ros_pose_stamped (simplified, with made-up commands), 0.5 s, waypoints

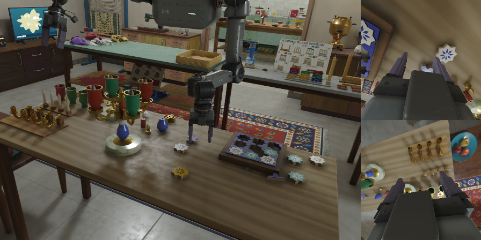R 405 -473 357, 31 -3 -95, -19 -98 -3, 94. L 414 230 56, 2 3 -100, 29 -96 -2, 68. Base. Camera 1406 461 605, -86 -28 -42, -33 94 6
right_pose: {position: {x: 0.4047, y: -0.4728, z: 0.3574}, orientation: {x: 0.983, y: -0.097, z: 0.157, w: 0.002}}
right_gripper: {position: 0.0940}
left_pose: {position: {x: 0.4139, y: 0.2304, z: 0.0556}, orientation: {x: -0.989, y: -0.144, z: -0.012, w: 0.012}}
left_gripper: {position: 0.0685}
base: {forward: 0.0000, left: 0.0000, turn_left: 0.000}

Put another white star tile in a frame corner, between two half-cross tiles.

right_pose: {position: {x: 0.4042, y: -0.4728, z: 0.3575}, orientation: {x: 0.983, y: -0.096, z: 0.157, w: 0.001}}
left_pose: {position: {x: 0.4459, y: 0.1654, z: 0.0446}, orientation: {x: -0.996, y: -0.094, z: -0.002, w: 0.001}}
